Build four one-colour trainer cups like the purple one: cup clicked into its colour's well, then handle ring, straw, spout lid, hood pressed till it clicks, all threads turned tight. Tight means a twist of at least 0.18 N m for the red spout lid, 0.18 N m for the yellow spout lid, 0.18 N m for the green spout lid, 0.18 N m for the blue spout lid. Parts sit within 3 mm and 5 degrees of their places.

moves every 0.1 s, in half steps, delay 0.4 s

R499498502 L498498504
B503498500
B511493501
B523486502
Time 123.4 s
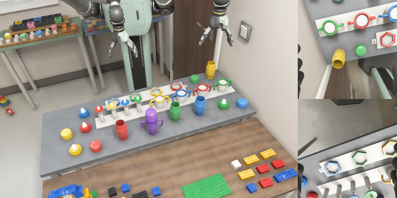C543 R450671531501600500600499501126t500425645i523574647m500574647r477574647e379583551 L573652514500600500400500499126t500576645i523426647m500426647r477426647e511572560

B534479503
R490504493 B541474504
B547470505
B550469505
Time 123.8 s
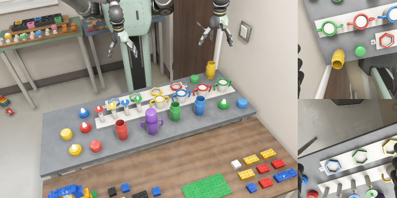C543 R449671529500600499600500501126t500425645i523574647m500574647r477574647e378583549 L572652513499600500400499499126t500576645i523426647m500426647r477426647e510572558

L501496507 B549469505
B546471505
B541475504
B534479503
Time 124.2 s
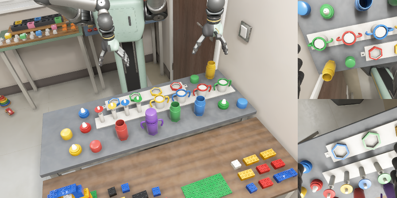C543 R438672508501600500600499502126t500425645i523574647m500574647r477574647e368583530 L561652493500600500400500497126t500576645i523426647m500426647r477426647e500572541

B524485502
B513492501
hold
hold
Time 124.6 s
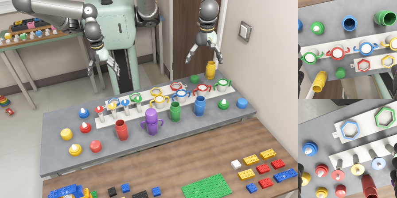C543 R427672488501600500600499504126t500425645i523574647m500574647r477574647e357583508 L550652475500600500400500496126t500576645i523426647m500426647r477426647e489572521

hold
hold
hold
hold
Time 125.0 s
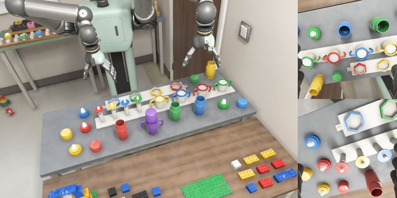C543 R425671483501600500600499504126t500425645i523574647m500574647r477574647e353583501 L548652470500600500400500496126t500576645i523426647m500426647r477426647e485572514

hold
hold
hold
R499494502 L499492502
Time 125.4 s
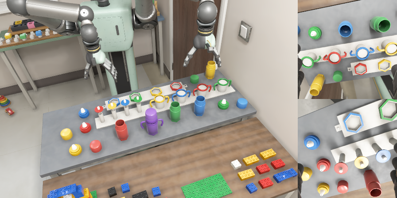C543 R425671483500600500600500504126t500425645i523574647m500574647r477574647e353583501 L548652470499600500400499496126t500576645i523426647m500426647r477426647e485572514

R498482499e501486498 L497482501e504486497
R497470501e502470496 L497470501e502470496
R498458504e501460498 L498458504e502460496
R497450505e502458501 L498450504e504458500
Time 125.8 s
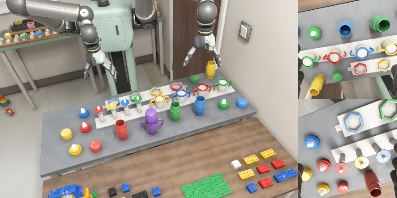C543 R425671483500600500600500504126t500425645i523574647m500574647r477574647e353583501 L548652471499600500400499496126t500576645i523426647m500426647r477426647e485572514

R498448504e501456503 L498446504e505458503
R499456502e502460501 L498454504e504462500
R497458501e503462499 L499458502e504462497
R497460501e501462498 L497460501e504462497
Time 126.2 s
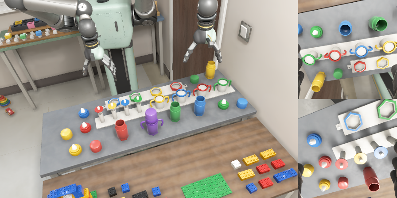C543 R425664483500600500600500504126t500425645i523574647m500574647r477574647e353577501 L548645470499600500400499496126t500576645i523426647m500426647r477426647e485566514

R499462502e502462496 L497462501e502462496
R499458502e501460498 L498456504e504460497
R498456504e501460498 L498456504e504460497
R498458504e501460498 L498458504e504460497
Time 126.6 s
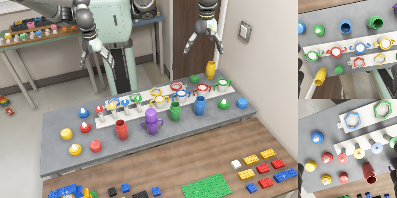C543 R425654483500600500600500504126t500425645i523574647m500574647r477574647e353567501 L548634470499600500400499496126t500576645i523426647m500426647r477426647e486557515

R498460504e501462498 L496460503e504462497
R497460501e501462498 L497460501e504464497
R497460501e501462498 L499460502e504464497
R498460504e502462496 L498460504e504464497
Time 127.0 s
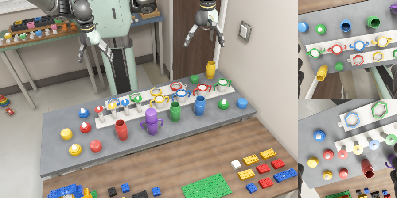C543 R425644483501600500600499504126t500425645i523574647m500574647r477574647e353558501 L548625470499600500400499496126t500576645i523426647m500426647r477426647e486548515

R498466504e503464495 L498464504e501464494
R498476504e504472493 L498474504e500472491
Re503488495 Le501486494
hold
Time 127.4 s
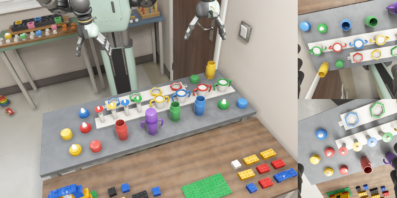C543 R425636483500600500600500504126t500425645i523574647m500574647r477574647e353550501 L548617470499600500400499496126t500576645i523426647m500426647r477426647e486539515

R497498501
hold
hold
R498498504
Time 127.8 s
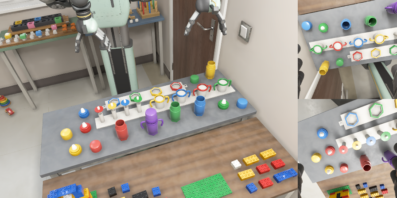C543 R425632483500600500600500504126t500425645i523574647m500574647r477574647e353543501 L548613470499600500400499496126t500576645i523426647m500426647r477426647e485533514

L501496503
L510498498499494497500
L523502494496488494500e506516483
L540504491494482490500e507526472
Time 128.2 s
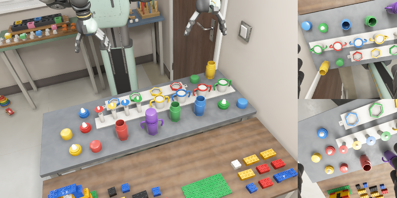C543 R425632483500600500600500504126t500425645i523574647m500574647r477574647e353544501 L548613470499600500400499496126t500576645i523426647m500426647r477426647e485533514

L553506488493478487500e509530469
L566504484490472484500e512536463
L576502482488470479500e512546459
L586498480487468476500e511554456
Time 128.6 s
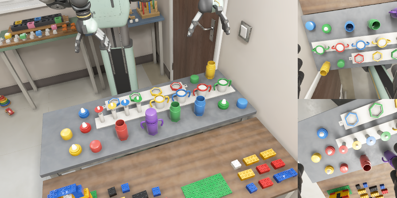C543 R425632483500600500600500504126t500425645i523574647m500574647r477574647e353544501 L552613469503600498401502490126t500576645i523426647m500426647r477426647e486534513

L589494478485468472500e513560453
L591488474484470470500e511570452
L587486470483472467500e513578453
L577482462483476467500e511582456
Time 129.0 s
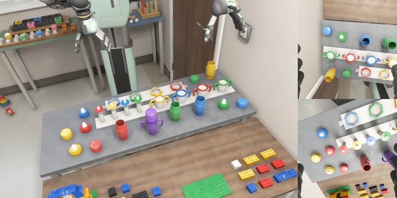C543 R425632483500600500600500504126t500425645i523574647m500574647r477574647e353544501 L569615465517598493406514468126t500576645i523426647m500426647r477426647e488542505

L565480454483482467500e510588458
L554484446483490467500e508596462
L536492437483496471500e509596469
L519504431486500475500e508598475
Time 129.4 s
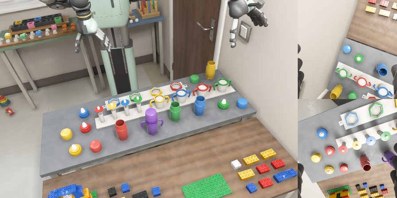C543 R425632483500600500600500504126t500425645i523574647m500574647r477574647e353544501 L590612458541591489421528445126t500576645i523426647m500426647r477426647e492556495

L501518427490504479500e504596482
L487532424493508483500e509592487
L476548428497510487500e505592494
Re501502498 L466564434499512493500e507588499
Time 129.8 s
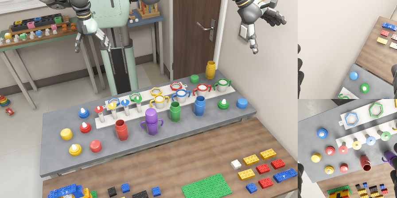C543 R425632483500600500600500504126t500425645i523574647m500574647r477574647e353544501 L601610445561577482433538436126t500576645i523426647m500426647r477426647e494576487

L459574444502512496500e508582502
L457578456504510500500e506570505
L457582465505508503500e504564509
L461574476505508503500e504554509
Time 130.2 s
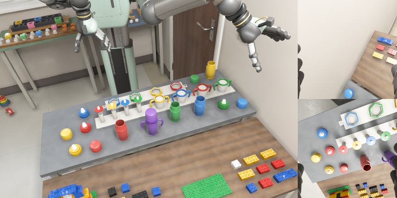C543 R425632483500600500600500504126t500425645i523574647m500574647r477574647e353544501 L598619427568569476434543438126t500576645i523426647m500426647r477426647e496596484

L467564486505506503500e504544509
L473552491504504504500e504532509
L481536497503504504500e504520504
L488518501502502501500
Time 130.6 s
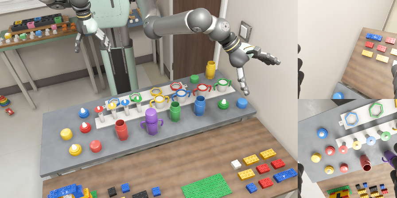C543 R425632483500600500600500504126t500425645i523574647m500574647r477574647e353544501 L590636417566571474430545444126t500576645i523426647m500426647r477426647e496613485

hold
hold
L496496503
hold
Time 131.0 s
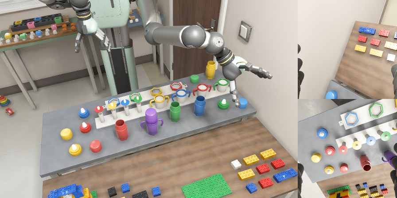C543 R425632483500600500600500504126t500425645i523574647m500574647r477574647e353544501 L585647415563573474427545448126t500576645i523426647m500426647r477426647e497621487

hold
L496494504
hold
hold
hold
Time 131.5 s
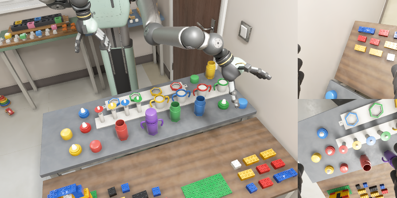C543 R425632483500600500600500504126t500425645i523574647m500574647r477574647e353544501 L585648415564573475427545448126t500576645i523426647m500426647r477426647e496621487

L498496504
L503488499502504496500
L512472490503512490500
L519454480503520481500
L526434470506528474500e521500504
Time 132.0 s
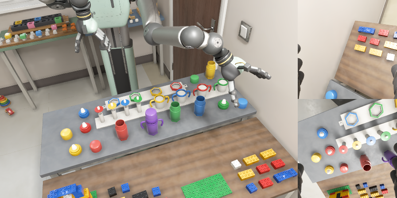C543 R425632483500600500600500504126t500425645i523574647m500574647r477574647e353544501 L584647415564573475427545448126t500576645i523426647m500426647r477426647e496621487

L528416462511536465500e528498503
L525402454518542455500e531498504
L516392445523548449500e532500507
L504392439531554442500e534500508
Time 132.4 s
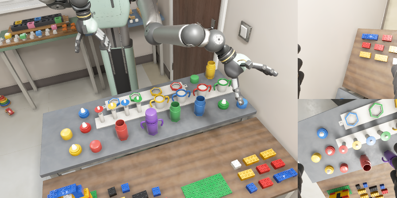C543 R425632483500600500600500504126t500425645i523574647m500574647r477574647e353544501 L588640411568567469427554458126t500576645i523426647m500426647r477426647e497621487

L487392436539558435500e536502509
L470406436548560430500e537506512
L455428437559560427500e538504513
L444452438568560422500e540502513
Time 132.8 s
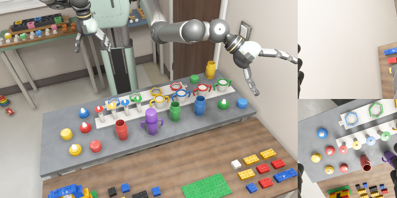C543 R425632483500600500600500504126t500425645i523574647m500574647r477574647e353544501 L593618399575548454442581491126t500576645i523426647m500426647r477426647e504621488

L440484445572556422500e539504515
L439514456577552422500e540506518
L446542469582548425500e539504520
L459566484583542428500e537504516
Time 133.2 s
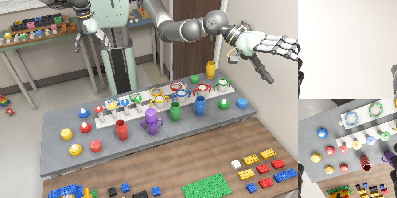C543 R425632483500600500600500504126t500425645i523574647m500574647r477574647e353544501 L586599384571532437499590544126t500576645i523426647m500426647r477426647e512621491

L472580497583538432500e534502517
L484588510580532439500e530500515
L497588523576528446500e528500516
L505584530571522453500
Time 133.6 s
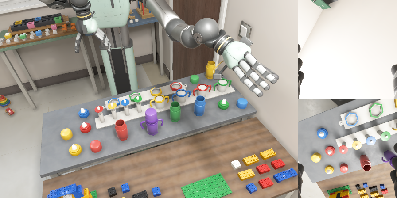C543 R425632483500600500600500504126t500425645i523574647m500574647r477574647e353543501 L574605374565533432560532573126t500576645i523426647m500426647r477426647e521622495

L513570533560518461500
L513560531550514467500
L512542526538510477500
L510526521525506486500
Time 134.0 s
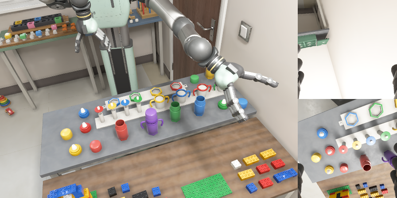C543 R425632483500600500600500504126t500425645i523574647m500574647r477574647e353544501 L572625377568543440574459554126t500576645i523426647m500426647r477426647e529623499

L503512513513502493500
hold
hold
hold
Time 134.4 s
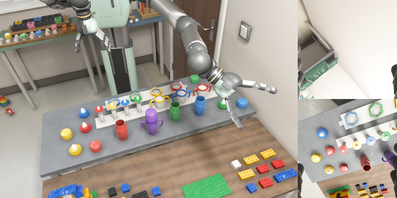C543 R425632483500600500600500504126t500425645i523574647m500574647r477574647e353544501 L576638382573546450564428526126t500576645i523426647m500426647r477426647e533624502

hold
hold
L494486499502506496500
L486470488504516488500
L476452477505526480500
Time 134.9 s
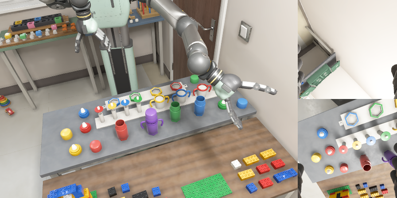C543 R425632483500600500600500504126t500425645i523574647m500574647r477574647e353544501 L576639383573547451563426524126t500576645i523426647m500426647r477426647e534624502

L464436469510536471500e511466496
L449426463516546463500e516456499
L439426465522556455500e522452504
L428436471529562447500e523450507
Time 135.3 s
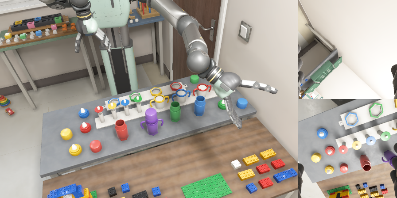C543 R425632483500600500600500504126t500425645i523574647m500574647r477574647e353544501 L574635381572543446560422517126t500576645i523426647m500426647r477426647e535623502

L421450483534566441500e530442513
L421478501539568439500e529442519
L429508521546570438500e533446523
L441540547555570438500e533446528
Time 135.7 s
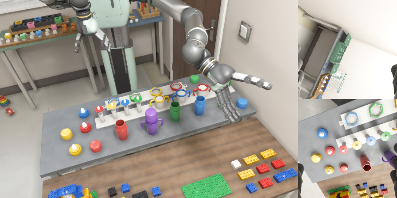C543 R425632483500600500600500504126t500425645i523574647m500574647r477574647e353544501 L563620372559532426533407486126t500576645i523426647m500426647r477426647e539615503

L460570576561568441500e535448533
L479590604567566446500e532448538
L503610633571560453500e532456543
L517608654572556462500e530462544
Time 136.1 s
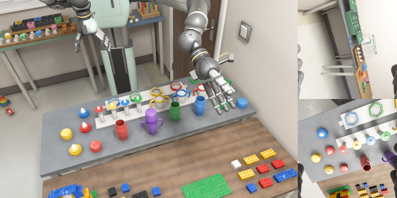C543 R425632483500600500600500504126t500425645i523574647m500574647r477574647e353544501 L546619373533537413473416454126t500576645i523426647m500426647r477426647e547602508

L526606672573550474500e526470542
L528592677569542483500e522474540
L527580679565538490500e519476538
L522562670559532498500e515482532
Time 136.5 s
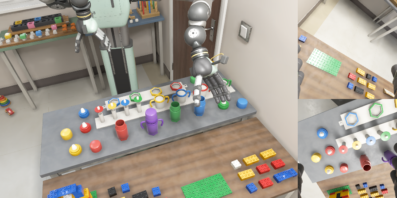C543 R425632483500600500600500504126t500425645i523574647m500574647r477574647e353543501 L543641398515569429423463448126t500576645i523426647m500426647r477426647e555591518

L517546654553524502500e513488529
L510532632545518504500e508492520
L503522606535514506500e507496517
L500512576524510505500e503494508
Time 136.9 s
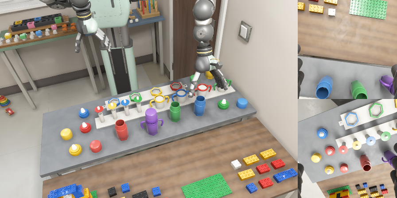C543 R425632483500600500600500504126t500425645i523574647m500574647r477574647e353544501 L549662437507594467406495466126t500576645i523426647m500426647r477426647e562586529

L498504544514506503500
L498500517
hold
L497498501
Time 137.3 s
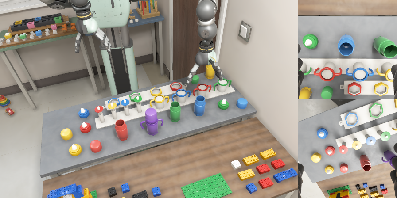C543 R425632483500600500600500504126t500425645i523574647m500574647r477574647e353544501 L551669464501600496402500478126t500576645i523426647m500426647r477426647e565584536

hold
Lt500499500i500502500m500502500r500502500
L499504502t500495500i500505500m500505500r500505500
L499514502t500492500i500508500m500508500r500508500
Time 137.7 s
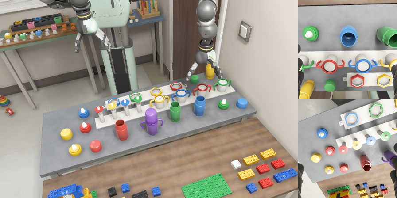C543 R425632483500600500600500504126t500425645i523574647m500574647r477574647e353544501 L551670467500600500402500480126t500576645i523426647m500426647r477426647e565584537

L496534503500502500500t500490500i500509500m500509500r500509500
L495554502t500490500i500510500m500510500r500510500
L496574500500504500500t500491500i500511500m500511500r500511500
L497584501500504500500t500493500i500504500m500504500r500504500
L496582503500504500500t500494500i500504500m500504500r500504500
